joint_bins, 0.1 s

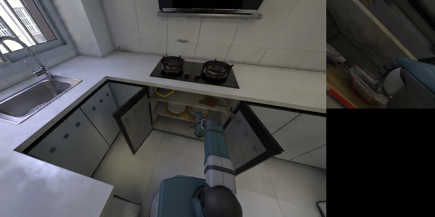R joints 9 87 74 -74 0, 776 -99 431, 81 -13 -57, 57 -9 82, 8, tips 14 34 123, 23 58 124, 5 57 122. Torso joints 319. Base. Head 6 46. Camera 20 181 1272, 69 7 -72, 10 -100 0

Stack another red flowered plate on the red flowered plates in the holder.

128 123 140 121 128 19 128 128 128 128 128 128 128 128 128 128 128 128 128 128 128
